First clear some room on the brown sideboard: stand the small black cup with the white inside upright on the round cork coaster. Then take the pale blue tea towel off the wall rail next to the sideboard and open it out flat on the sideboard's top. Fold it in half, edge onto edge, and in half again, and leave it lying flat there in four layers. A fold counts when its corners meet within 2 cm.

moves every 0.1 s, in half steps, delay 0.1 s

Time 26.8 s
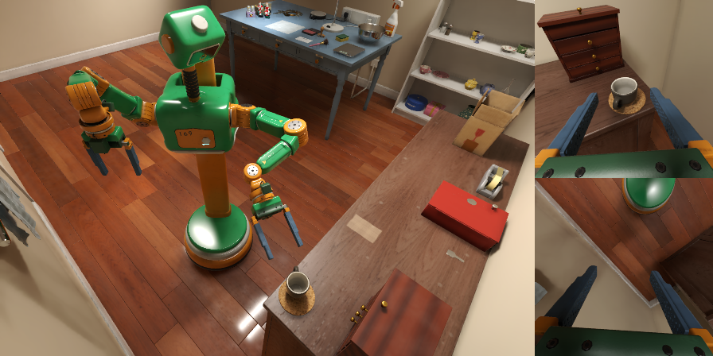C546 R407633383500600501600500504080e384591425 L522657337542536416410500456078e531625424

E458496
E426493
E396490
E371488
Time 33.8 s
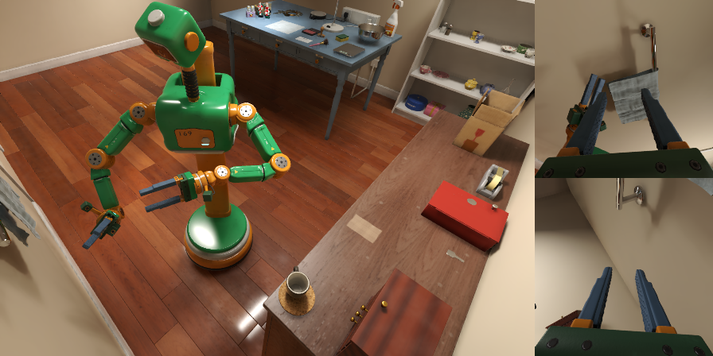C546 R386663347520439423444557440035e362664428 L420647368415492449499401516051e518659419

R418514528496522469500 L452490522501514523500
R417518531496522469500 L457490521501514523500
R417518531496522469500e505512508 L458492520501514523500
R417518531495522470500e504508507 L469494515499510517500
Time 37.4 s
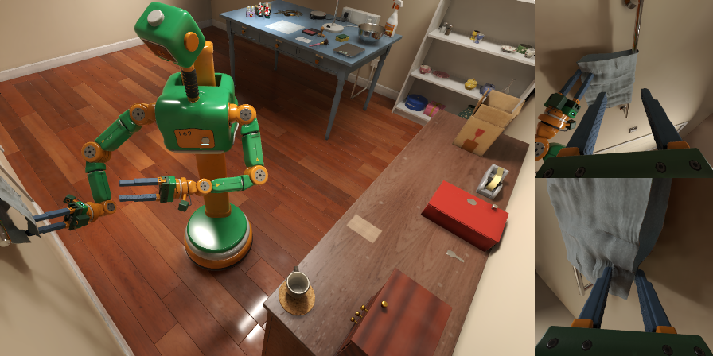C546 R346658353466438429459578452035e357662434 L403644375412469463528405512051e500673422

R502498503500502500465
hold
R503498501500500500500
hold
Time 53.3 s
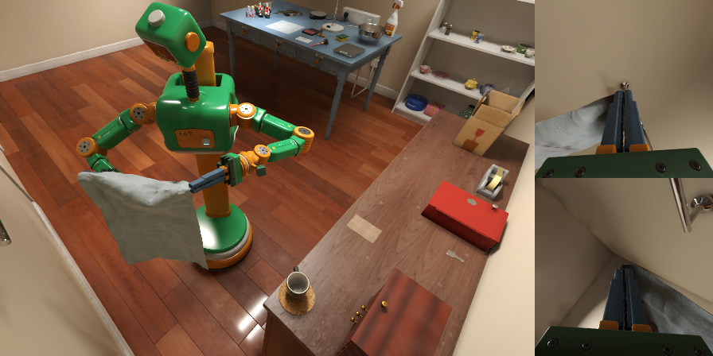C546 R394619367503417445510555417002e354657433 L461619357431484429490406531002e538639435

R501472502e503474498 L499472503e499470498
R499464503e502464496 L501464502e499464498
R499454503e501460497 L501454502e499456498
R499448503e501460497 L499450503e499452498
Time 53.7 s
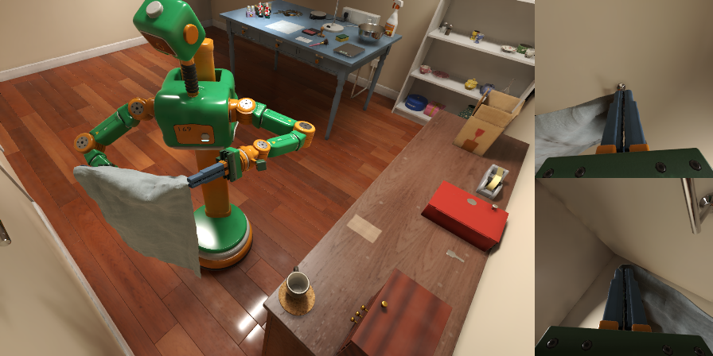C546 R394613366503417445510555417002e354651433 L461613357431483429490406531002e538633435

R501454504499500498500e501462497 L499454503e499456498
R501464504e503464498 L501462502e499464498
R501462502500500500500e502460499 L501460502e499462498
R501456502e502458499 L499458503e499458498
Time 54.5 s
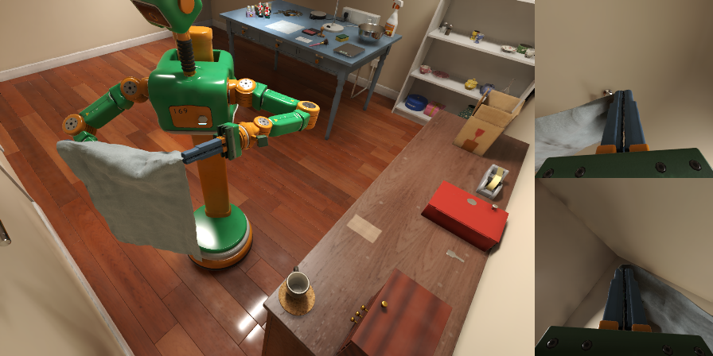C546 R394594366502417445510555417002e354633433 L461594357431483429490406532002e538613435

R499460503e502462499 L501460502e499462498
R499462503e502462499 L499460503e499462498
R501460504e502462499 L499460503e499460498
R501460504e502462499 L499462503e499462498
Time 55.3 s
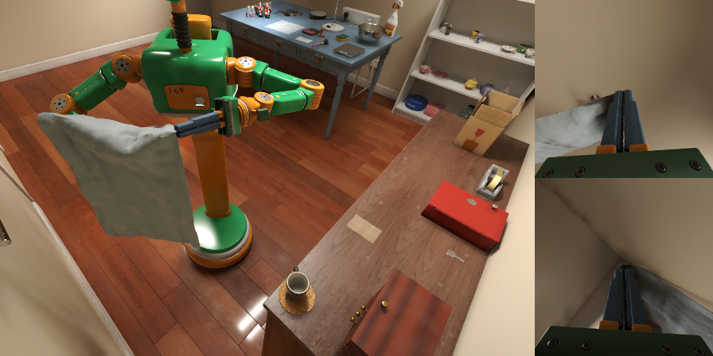C546 R394576366502417445510555417002e354615433 L461576357431484429490406531002e538595435

R499464503e503462498 L501462504e500464500
R501470504e503464498 L499470503e499470498
R502482503e503476498 L499482503e499482498
R501492502 Le499492498
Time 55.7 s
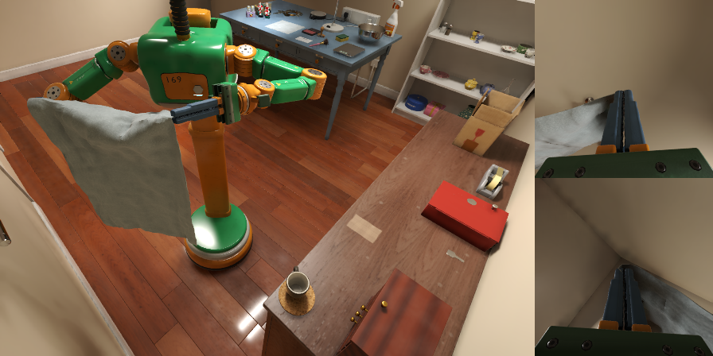C546 R394568367502417445510555417002e355606433 L461568357431484429490406531002e538587435

hold
hold
hold
hold
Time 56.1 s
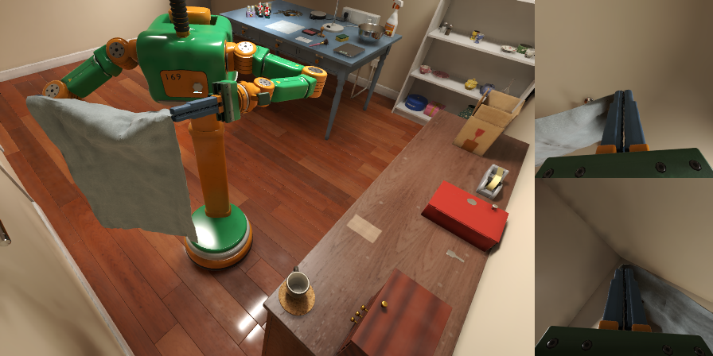C546 R394567366502417445510555417002e355605432 L461567357431484429490406531002e538587435

hold
E513504
E539511
E573521
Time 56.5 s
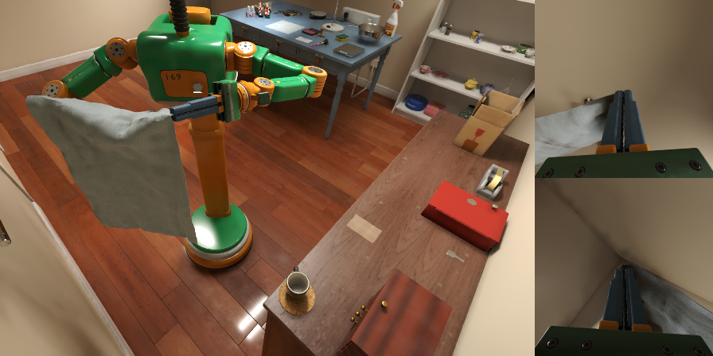C546 R394567366502417445510555417002e355605433 L461567357431483429490406531002e538586435

E604530
E623535
E627536
E616533
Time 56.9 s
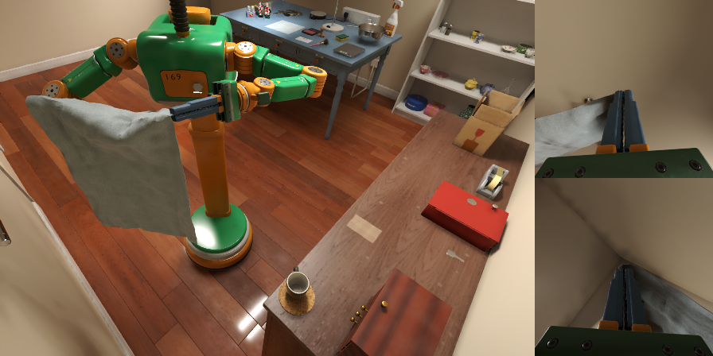C546 R394567366502417445510555417002e355605433 L461567357431483429490406531002e538586435

L500498502500500498500 E590526
E555516
hold
L501500504
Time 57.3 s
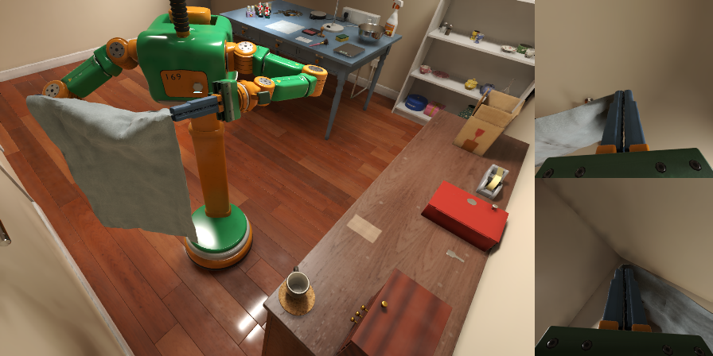C546 R394567366502417445510555417002e355605433 L461567357431484429489406531002e538586435

hold
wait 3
E502499
E519497
E548492
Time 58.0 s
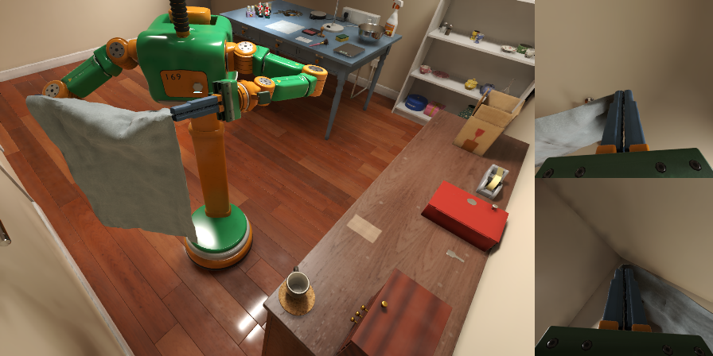C546 R394567366502417445510555417002e355605433 L461567357431484429489406531002e539586435

E577487
E591485
E584486
E557491
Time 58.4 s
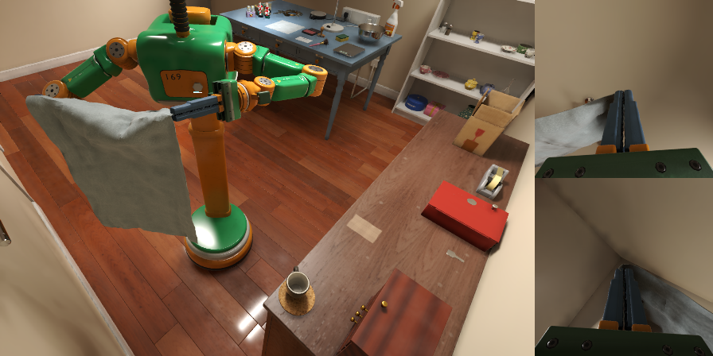C546 R394567366502417445510555417002e355605433 L461567357431484429489406531002e539586435

hold
hold
hold
hold
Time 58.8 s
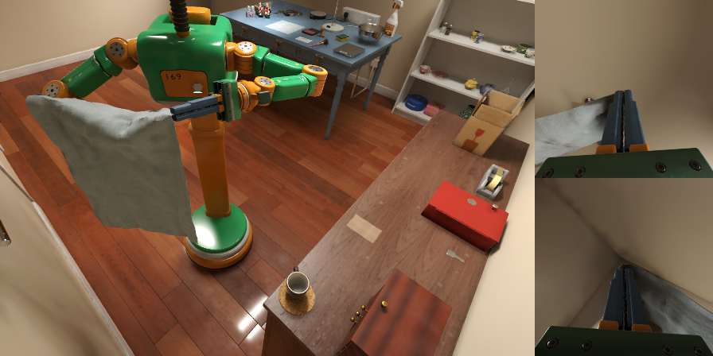C546 R394567366502417445510555417002e355605433 L461567357431484429489406531002e539586435

hold
hold
R506500503 L506500503499498499500
R511500503501498501500 L511500503498494496500
R521502501506494503500 L520502502497490492500
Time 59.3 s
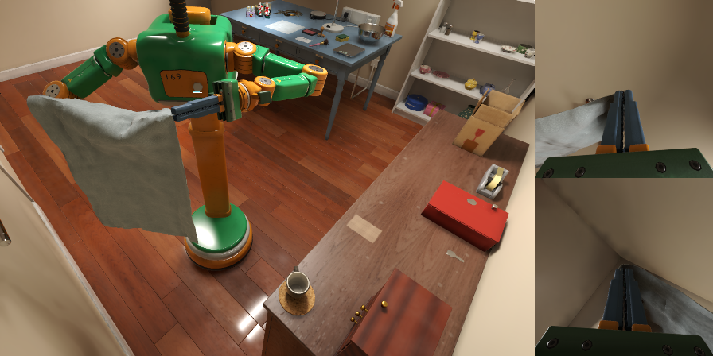C546 R395567366502417444510555417002e355606432 L462567357432484428488406532002e539586436

R530502501507490504500 L530502503497486489500
R541502500509486505500 L542502502497482483500
R550504500512484508500 L550502503495478479500
R554506499513484510500 L552504503495476479500
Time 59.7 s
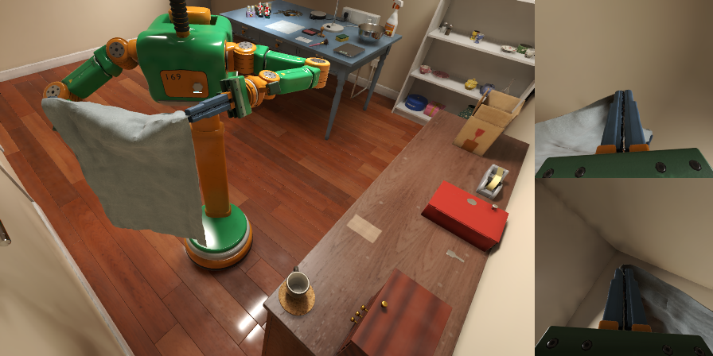C546 R402568366510421440515561422002e355606432 L470568357440489421474409532002e541582440

R557506499512482508500 L554504501494476478500
R557506499512482508500 L555504503494476478500
R554506499513484510500 L555504503494476478500
R552506497514484508500 L554502501494476478500
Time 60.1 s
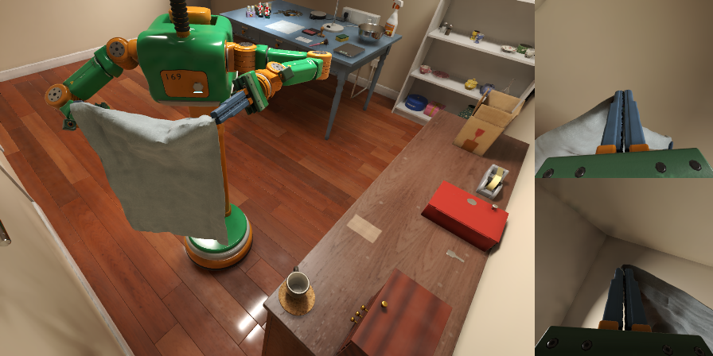C546 R415569365523428435520569431002e357607430 L482569357454495411454416529002e543580448

R552506497513482507500 L554502501494474478500
R554506499512482508500 L554504501494474478500
R555506497513482510500e511492480 L554502501494474478500
R554506499514482508500 L554502501495476479500
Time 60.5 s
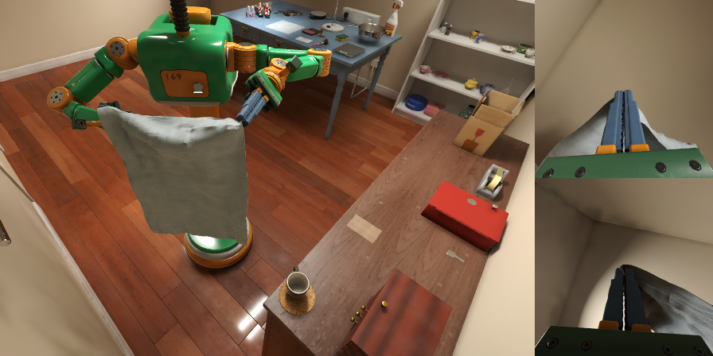C546 R427571363535436432524577441002e359607427 L495570357471497404435427522002e544580453

R554506499514484508500 L554502501495476479500
R552506497513484507500 L555502503494474478500
R552506497513482507500 L554502504495474476500
R552506497514482508500 L555504503495474476500
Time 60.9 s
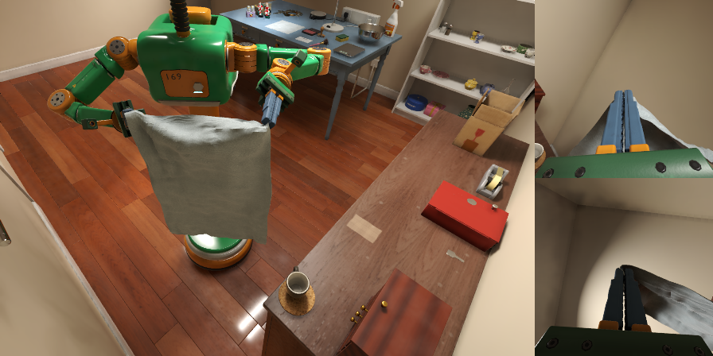C546 R440572362547445431526584452002e363607422 L507570357490496401421440511002e544581457

R551506499513484510500 L554504501494474478500
R552506497513484510500 L554504501494474478500
R552506497514482508500 L554502501494476478500
R551506499513482507500e518474473 L552502503494476478500
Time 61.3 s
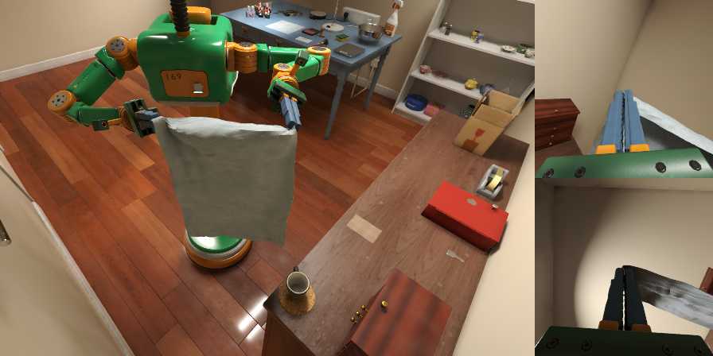C546 R452573361560456433526590464002e367605417 L520571357508492401411455497002e544581459

R552506497513484507500e522466468 L554502504495474479500
R552504497513486510500e525462468 L554502499497474480500
R554504496512486508500e529460470 L555502492498478482500
R555506492512488508500e535456469 L555500486501480484500
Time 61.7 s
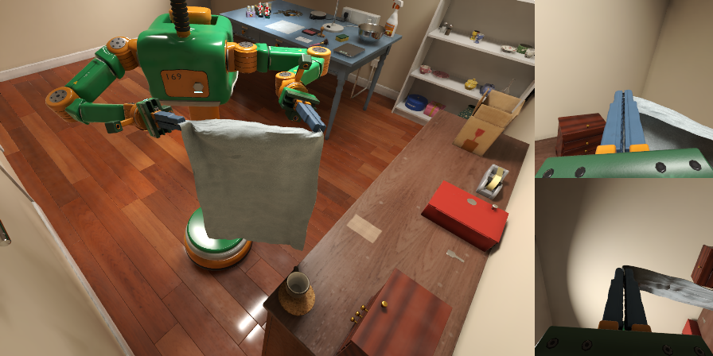C546 R465574360570466437524594476002e372599411 L532572357524486404407470481002e544581459

R556506490510492510500e539454471 L556498479504482487500
R558506489509494508500e549450472 L556496470504484490500
R559504487509494508500e553448476 L556494467507486493500
R559504487507494510500e553448482 L556494465508488494500
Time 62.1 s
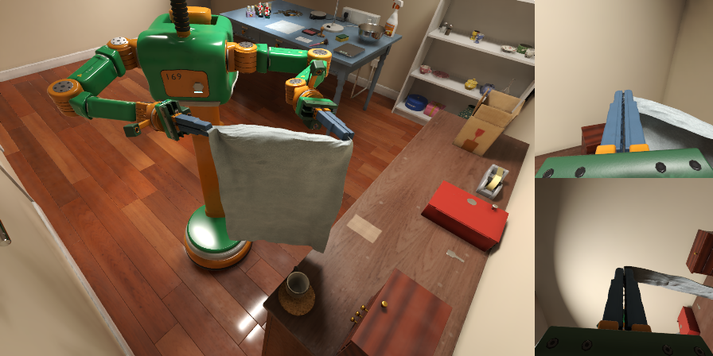C546 R479576358576474440520597484002e381589404 L546572351535486407408479468002e544581455

R559504487507496510500e559450487 L556494462508488494500e498498479
R556502487507496510500e562458493 L554496463508488494500e492498459
R556502487506496508500e561472497 L554496463508488494500
R555502489506496508500e561484500 L553494465508488494500
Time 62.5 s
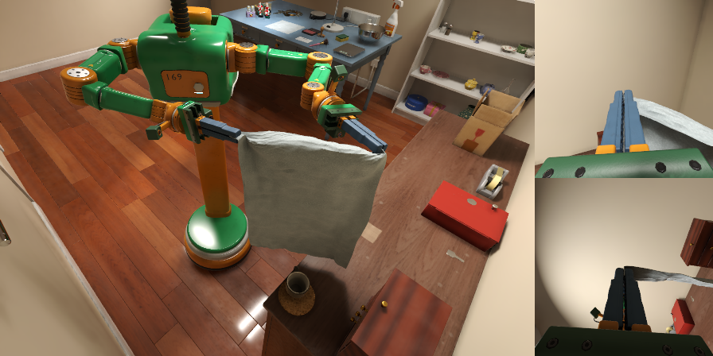C546 R493576355580483443513598489002e394579401 L559571341542491410410486459002e543581447

R551504490507498507500 L547494468508488494500
R545502490506498506500 L543494472506488494500
R539500490504496507500e548486510 L542494473506490494500
R535500492504498507500 L538496475506492497500
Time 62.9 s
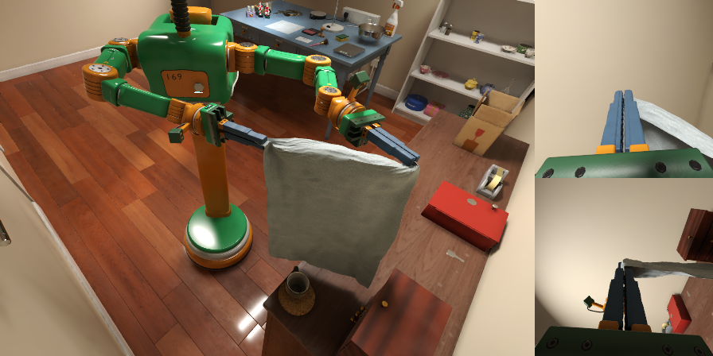C546 R506577352583490444508599494002e407576402 L570570334549494413413492451002e540579438

R534502493504498504500 L535496478504492496500
R534502493504498504500 L533494479504492496500
R531502494503498506500 L532496481504492496500
R524500495502498504500 L526496484504492496500
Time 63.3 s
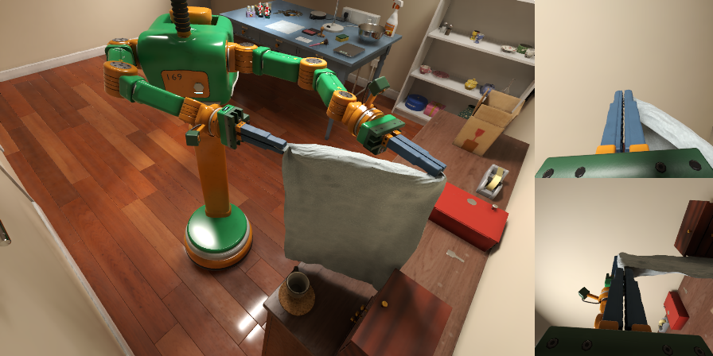C546 R515578350584495446504600497002e417575405 L578570328553497415415497447002e536578430

R517500497503500503500 L521496490503492497500
R507500498 L513496495501494499500
R500498500500500500500 L507496501
R494498503500500500500 L502496504
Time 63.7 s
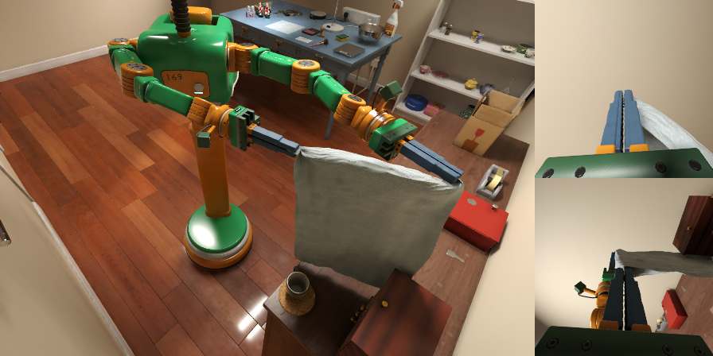C546 R520578348585498447502600498002e425577408 L583570324556498417417499444002e530576422

hold
hold
hold
hold
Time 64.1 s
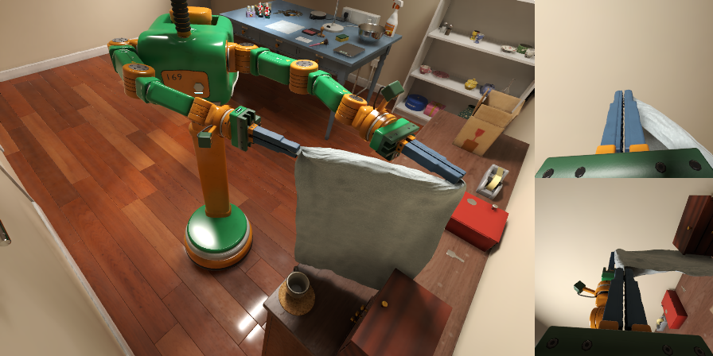C546 R521578348585498447502600498002e426578409 L583569324557498418418499443002e528576421

hold
hold
hold
hold
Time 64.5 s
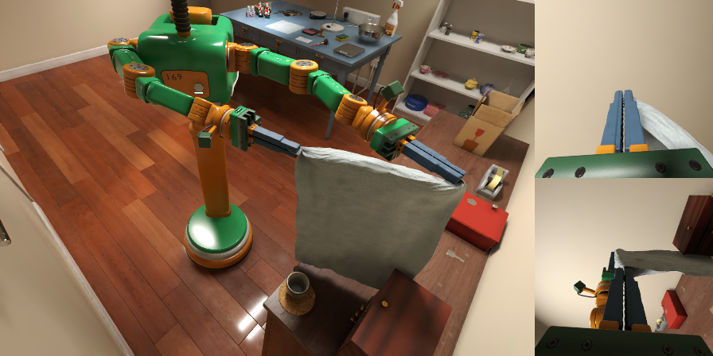C546 R521578348585498447502600498002e426578409 L583569324557498418418499443002e528576421

hold
R490502504500500500500 L497502511501498499500
R490506507501498501500 L496508516
R490512513 L496516524501498501500
R492520517503498503500 L497522530504498501500
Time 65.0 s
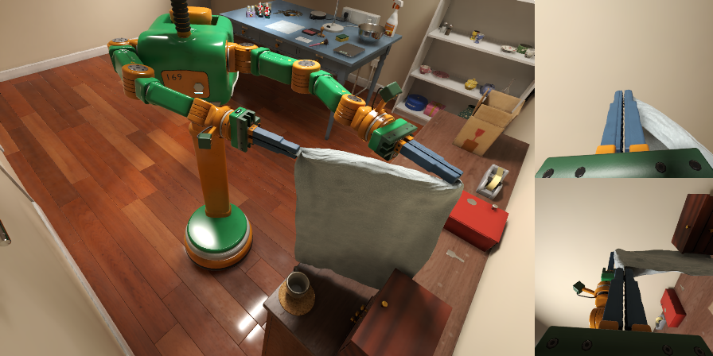C546 R521580349585499448501600499002e426578408 L583571325557498418418500443002e530576423

R493524521504496504500 L498524534504496501500
R496522524503496503500 L499524535504494501500
R501522525502494504500 L505524535503494503500
R503522525502494504500 L509522534503494503500
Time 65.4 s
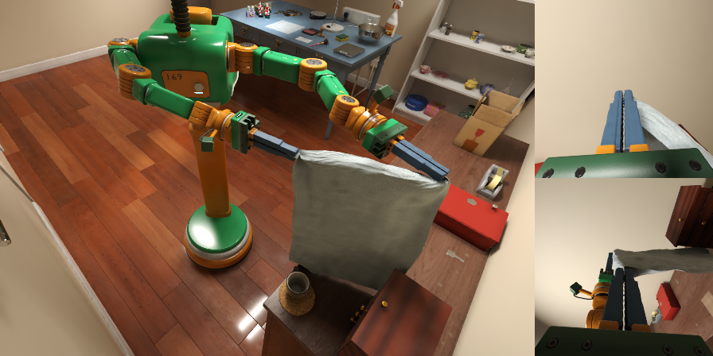C546 R521585353587502450499600501002e424578407 L583576332559502420420501441002e536578430

R505520527503494503500 L512522534503494503500
R506520528503494503500 L512522534503494503500
R506520528502494504500 L511522535503494503500
R506522528502494504500 L509524534504494504500
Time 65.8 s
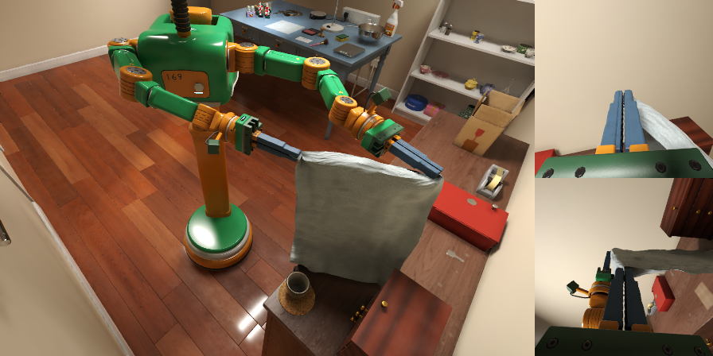C546 R524590358589505454496600503002e424579407 L586581339563505422422500437002e539580436

R505524527502494504500 L511526532504494504500
R503526525503494506500 L511526529506494503500
R505528524503494506500 L511528529506494503500
R505528524502494504500 L508528530504494504500
